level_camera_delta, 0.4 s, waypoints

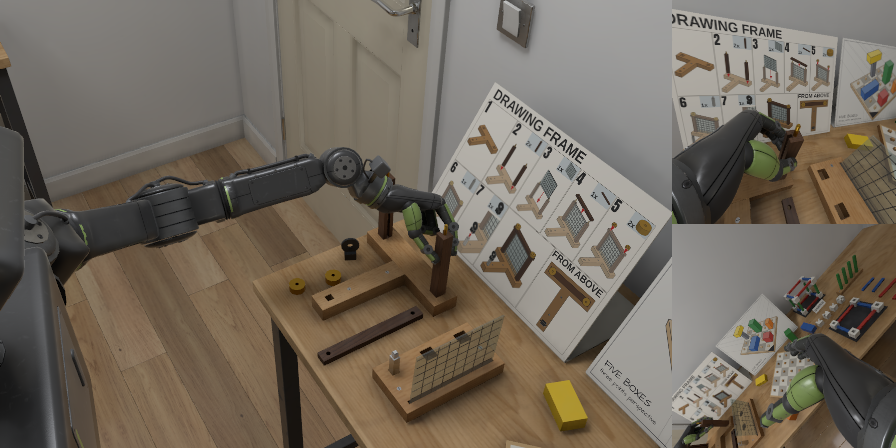R 167 703 341, 17 37 91, 92 27 -28, 96, tips 15 -12 123, 21 106 124, 4 106 125, -13 107 122, -28 104 102. L 168 927 941, 38 70 -60, -86 2 -51, 16, tips 17 -31 125, 24 -62 126, 7 -62 126, -10 -43 56, -22 -41 51. Base. Camera 1052, -1 68 74, 100 1 0

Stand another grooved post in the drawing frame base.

R500500500500500500500 L500502500500500500514t499507499i500492499m500492499r500503503l501502503 B500500500
